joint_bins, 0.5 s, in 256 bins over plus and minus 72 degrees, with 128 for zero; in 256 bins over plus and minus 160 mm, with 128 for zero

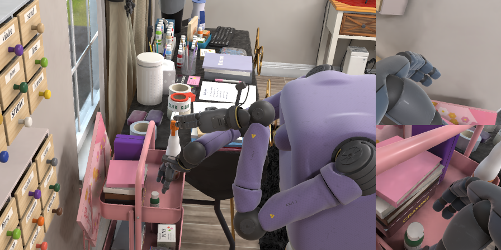R joints 61 4 -66 77 14 -105 140, 590 -62 819, 34 22 -91, 24 -96 -14, 54, tips 17 5 105, 26 74 106, 7 74 106. L joints 57 4 -31 135 5 -109 106, 500 60 1157, 54 -75 -39, -79 -61 8, 83, tips 17 11 104, 26 -92 107, 7 -92 107. Torso joints 295. Camera 479 1273 1817, 2 -87 -50, -100 -6 5

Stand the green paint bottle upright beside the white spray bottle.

129 119 125 101 130 143 134 144 128 129 128 128 127 128 128 125 128 128 128 128 128 128 128 128 255 128 128 128 128 128 128 128 128 128 129
